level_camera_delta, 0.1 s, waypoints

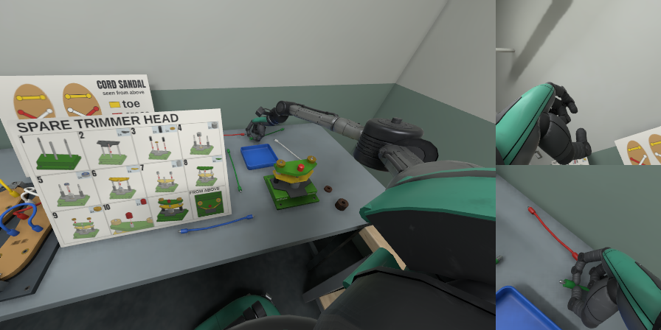R 52 447 632, -21 97 -12, -50 0 87, 0, tips 20 36 106, 25 51 108, 6 43 67, -10 40 59, -21 40 54. L -414 -130 164, -38 66 65, 33 76 -57, 15, tips 17 -25 107, 17 -68 108, 7 -43 75, -10 -40 66, -21 -39 60. Base. Head -30 38. Camera 456, 4 70 72, 100 -6 0

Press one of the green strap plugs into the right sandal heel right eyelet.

R500500500500499500500t499510495i495493494m500500497r500501498l500501498 L500500500500500501501t500500500i500500500m500500500r500500499l500500500 B500500499 E501499
